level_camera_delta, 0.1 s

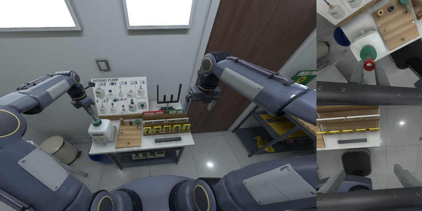R 191 372 348, 0 100 0, 99 0 11, 110. L -398 471 410, 0 100 0, 87 0 -50, 24. Base. Camera 1552, 0 71 70, 100 0 0

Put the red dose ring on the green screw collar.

R500500500 L495508499500500500495
